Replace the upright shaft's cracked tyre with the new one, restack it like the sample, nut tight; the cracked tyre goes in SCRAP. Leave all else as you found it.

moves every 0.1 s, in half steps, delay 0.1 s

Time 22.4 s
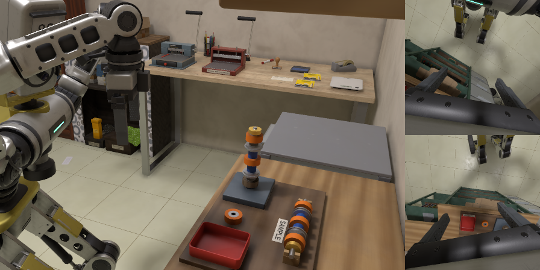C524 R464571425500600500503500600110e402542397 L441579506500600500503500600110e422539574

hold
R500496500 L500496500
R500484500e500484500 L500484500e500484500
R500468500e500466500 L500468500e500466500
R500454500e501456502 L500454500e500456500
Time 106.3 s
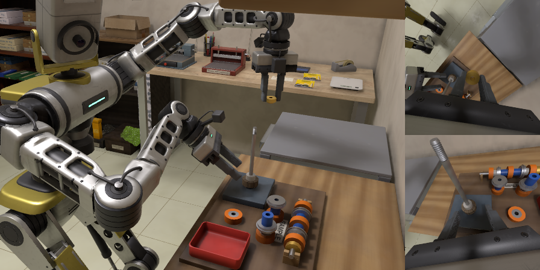C524 R528614460576564491489499401058e464594398 L549578494500600500599500514029e495531542

R548516499e508488507
R534510495
R515504497
R506500500
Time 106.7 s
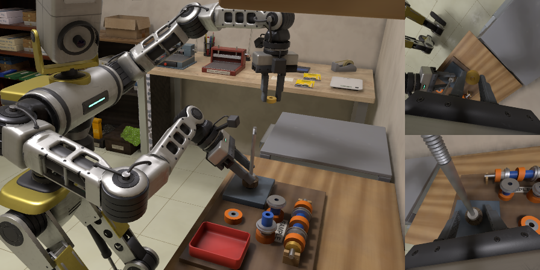C524 R536617460576564491489500401058e465593399 L549578494500600500599500514029e495531542

hold
hold
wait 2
R500500500500500500460
R500500500500500500460
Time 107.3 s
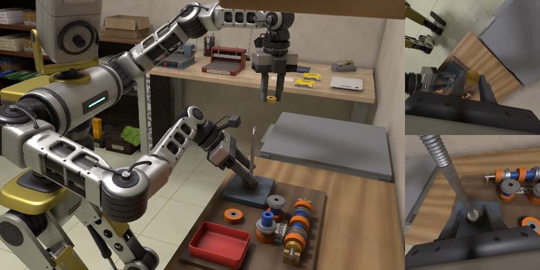C524 R536617460576564491489500401050e465593399 L549578494500600500599500514029e495531542

R500500500500500500460
R500500500500500500478
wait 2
R500494500
R500484500
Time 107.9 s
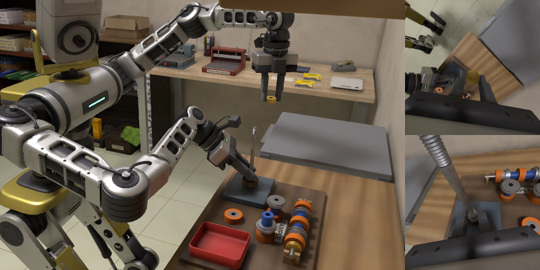C524 R536617460576564491489500401022e465592399 L549578494500600500599500514029e495531542

R499464502
R499442502
R500424500
R500416500
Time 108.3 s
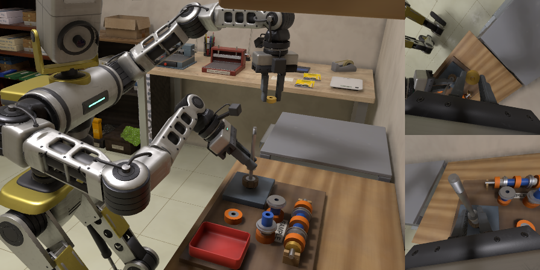C524 R536605460576564492489500401022e466587400 L549578494500600500599500514029e495531542

R500414500
R500414500
R500414500
R500416500
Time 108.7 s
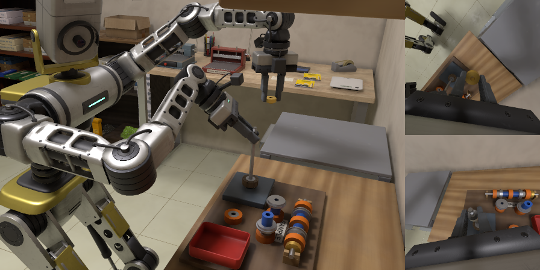C524 R536586460576564492489500401022e468576402 L549578494500600500599500514029e495531542

R509436481
R523472449
R533514425
R531552424
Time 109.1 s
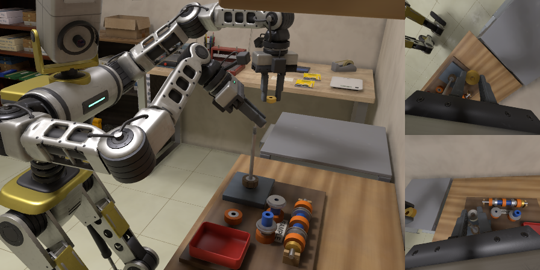C524 R540579451576565492489500401022e466573398 L549578494500600500599500514029e495531542

R528576434
R524584441
R520590449
R518592455
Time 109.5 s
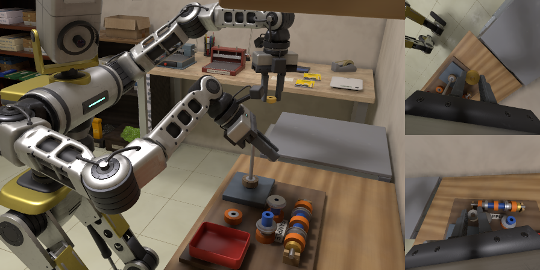C524 R545597437576564492489500401022e460584389 L549578494500600500599500514029e495531542

R514586465
R508568478
R502548491
R501530498
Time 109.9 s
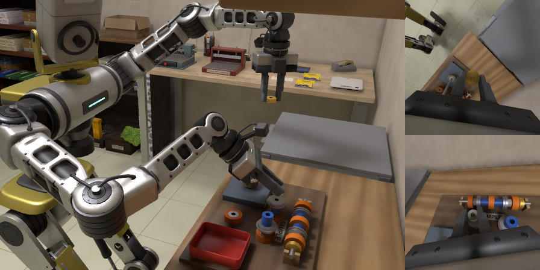C524 R547612432576564491489500401022e456592386 L549578494500600500599500514029e495531542

R500516500
hold
hold
R500500500500500500532
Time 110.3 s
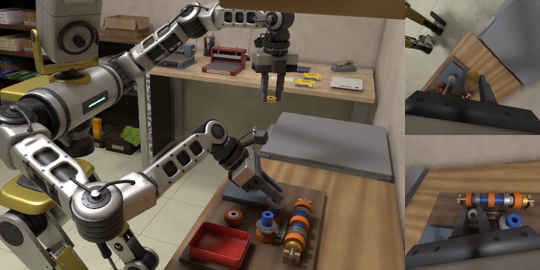C524 R547614432576564492489500401022e456593386 L549578494500600500599500514029e495531542

hold
hold
hold
R500498500
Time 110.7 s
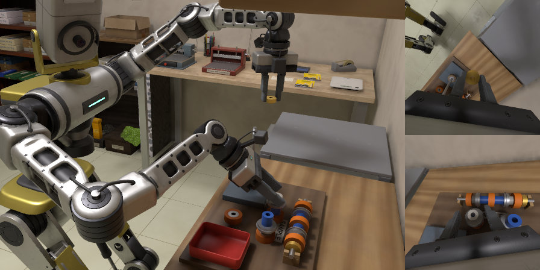C524 R547614432576564492489500401054e456593386 L549578494500600500599500514029e495531542

R494486500
R485474505
R460472519
R437478536
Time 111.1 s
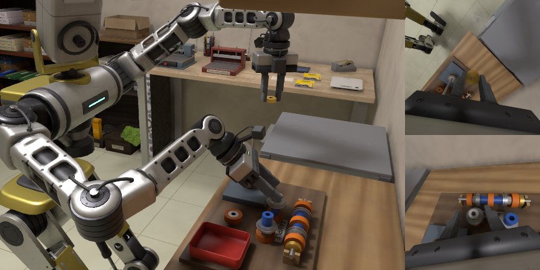C524 R543610434576564492489500401054e455592385 L549578494500600500599500514029e495531542

R429494552e502498501
R430514566
R438524581
R450528586
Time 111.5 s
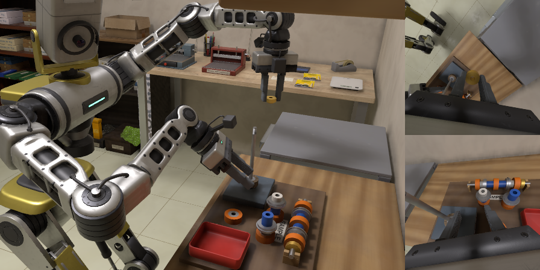C524 R528612448576564492489500401054e458594389 L549578494500600500599500514029e495531542

R482532577
R516536558
R542532531
R553524506
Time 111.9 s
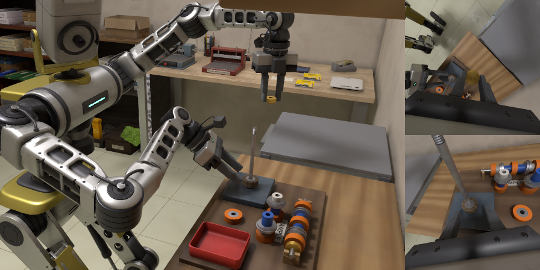C524 R530619460576564491489500401054e463597399 L549578495500600500599500514029e495531542

R541514496
R524506497
hold
R503500500
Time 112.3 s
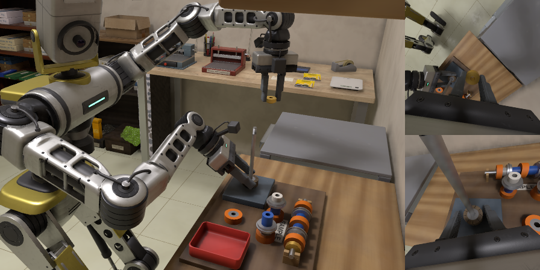C524 R536621460576564491489500401054e464597400 L549578494500600500599500514029e495531542

hold
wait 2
R498500499500500500460
R498500499500500500460
R500500500500500500460
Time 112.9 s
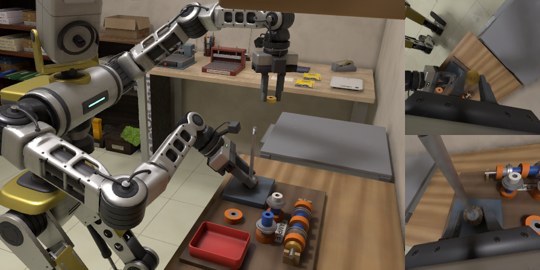C524 R536621460576564492489500401040e464598400 L549578494500600500599500514029e495531542

R500500500500500500490
R500492500500500500490
R500480500500500500490
R502458501
R500434503
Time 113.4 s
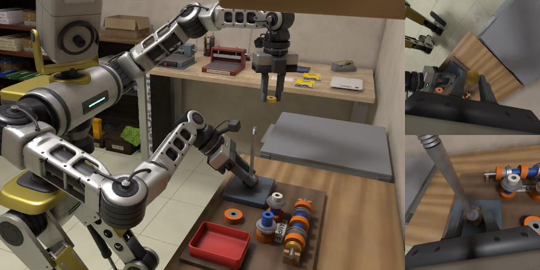C524 R536618460576564491489500401040e464595400 L549578494500600500599500514029e495531542

R499416502
R500408500
R500406500
R500406500
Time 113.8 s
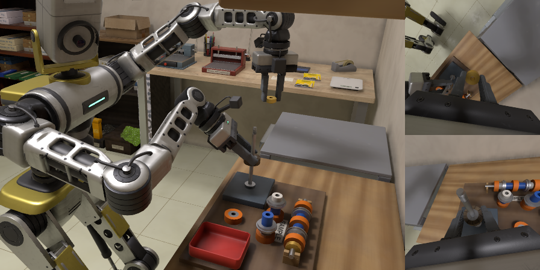C524 R536600460576564492489500401040e467585402 L549578494500600500599500514029e495531542

R500406500
R500406500
R494426482500502500500
R482458445500506500500
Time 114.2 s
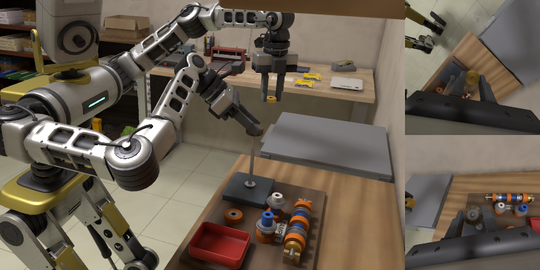C524 R536579460576564492489500401040e469574404 L549578494500600500599500514029e495531542

R472488416500510500500
R469512407500510500500
R469532407500510500500
R469544410500512500500
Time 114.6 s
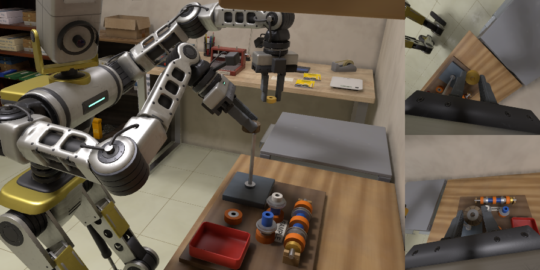C524 R530578442575564487483500401040e461578389 L549578494500600500599500514029e495531542

R472552416500512500500
R474562422500512500500
R476570429500510500500
R478576434499510502500
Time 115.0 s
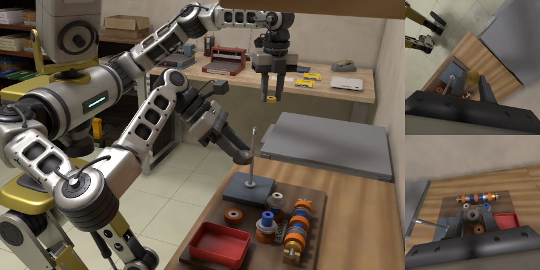C524 R524591424574564480474500403040e448587377 L549578494500600500599500514029e495531542

R480580438499512502500
R479582442500512500500
R479582442500510500500
R480582446500508500500e438522473
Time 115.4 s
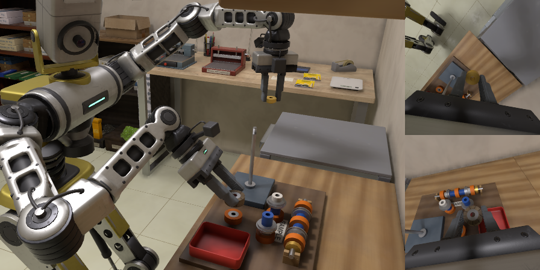C524 R519608411572564474466500406040e435595370 L549578494500600500599500514029e495531542

R484574457500506500500
R491562474500504500500
R496546489
R500528497
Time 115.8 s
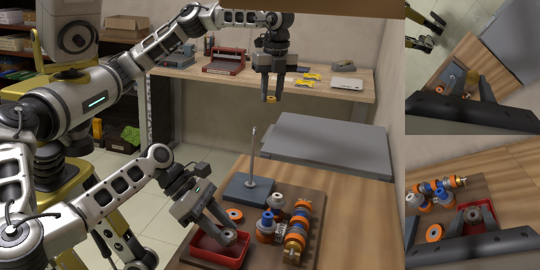C524 R516623403571564471463500407040e427599367 L549578494500600500599500514029e495531542

R500514500
hold
hold
hold
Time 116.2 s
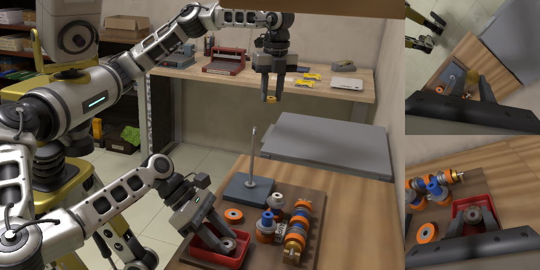C524 R516626403571564471463500407040e427600368 L549578494500600500599500514029e495531542

R500500500500502500510
R500500500500500500507
R500500500500500500500
hold
R500496500
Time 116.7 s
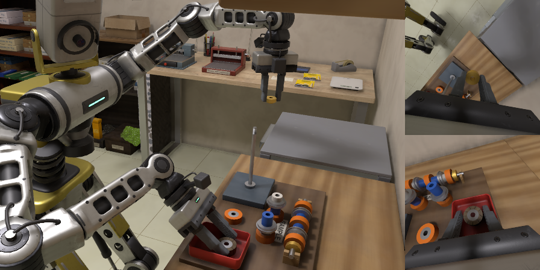C524 R516626403571564471462500407047e427600368 L549578494500600500599500514029e495531542

R497490500
R497476500
R496462502
R497460519500496500500
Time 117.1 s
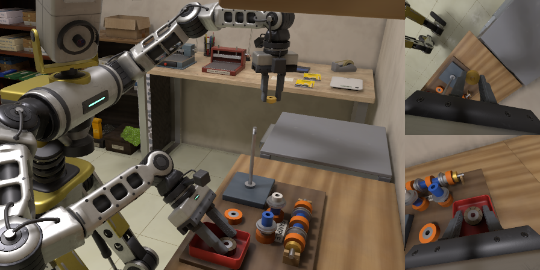C524 R516622402571564471462500407047e428598367 L549578494500600500599500514029e495531542

R499468550500486500500
R505486573500480500500
R511506586500476500500
R512518584500476500500e537510524
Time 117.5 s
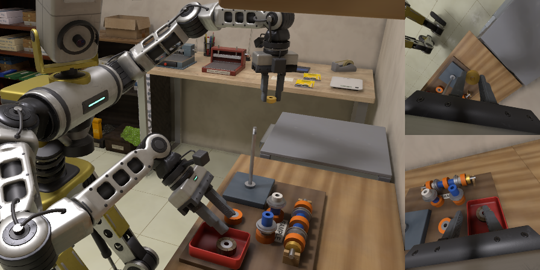C524 R516617414574564479473500404047e434599371 L549578494500600500599500514029e495531542

R511520576500478500500
R510514559500482500500
R506510539500488500500
R503506521500494500500
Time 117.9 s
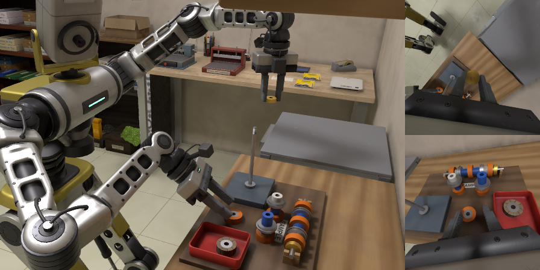C524 R519621429576564490487499401047e440601375 L549578494500600500599500514029e495531542

hold
hold
hold
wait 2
R503504500500498500507
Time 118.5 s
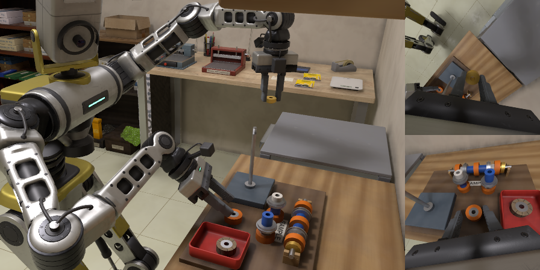C524 R519621431576564491489499401047e440601375 L549578494500600500599500514029e495531542

R508510499
R514516496
R517518496
R513520498
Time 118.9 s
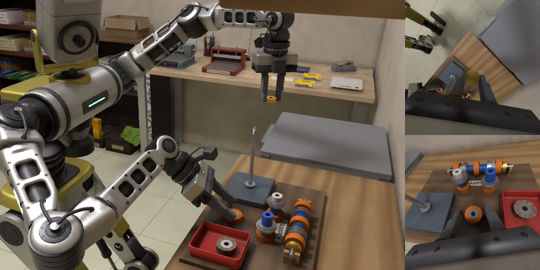C524 R522624430576564492490499401054e440602376 L549578494500600500599500514029e495531542

R506520500
R502512501
hold
hold
